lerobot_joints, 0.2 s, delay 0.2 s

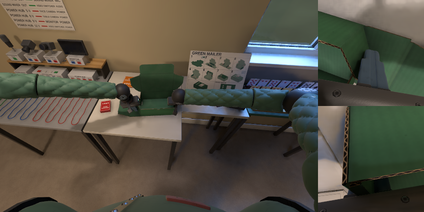R joints 66 39 -97 106 34 -66 79, 761 -110 25, 49 2 -87, -5 100 0, 9. L joints 79 46 -111 110 65 -50 76, 698 153 43, 18 -22 -96, -3 97 -23, 0. Torso joints 759. Base. Head 0 50. Camera 139 1 753, 64 0 -77, 0 -100 0
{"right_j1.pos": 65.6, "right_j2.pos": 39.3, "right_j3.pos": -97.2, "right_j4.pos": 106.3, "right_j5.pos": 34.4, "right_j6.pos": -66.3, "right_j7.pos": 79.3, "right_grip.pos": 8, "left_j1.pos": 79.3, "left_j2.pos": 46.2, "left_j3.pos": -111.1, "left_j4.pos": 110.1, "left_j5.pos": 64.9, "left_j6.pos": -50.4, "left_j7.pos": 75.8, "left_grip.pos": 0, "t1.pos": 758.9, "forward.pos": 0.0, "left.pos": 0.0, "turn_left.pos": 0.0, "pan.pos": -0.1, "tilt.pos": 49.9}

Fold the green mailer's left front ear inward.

{"right_j1.pos": 65.1, "right_j2.pos": 39.2, "right_j3.pos": -97.4, "right_j4.pos": 106.1, "right_j5.pos": 33.2, "right_j6.pos": -65.7, "right_j7.pos": 79.8, "right_grip.pos": 6, "left_j1.pos": 80.1, "left_j2.pos": 39.1, "left_j3.pos": -110.5, "left_j4.pos": 102.5, "left_j5.pos": 81.2, "left_j6.pos": -55.5, "left_j7.pos": 68.0, "left_grip.pos": 0, "t1.pos": 759.5, "forward.pos": 0.0, "left.pos": 0.1, "turn_left.pos": 0.0, "pan.pos": -0.1, "tilt.pos": 49.9}
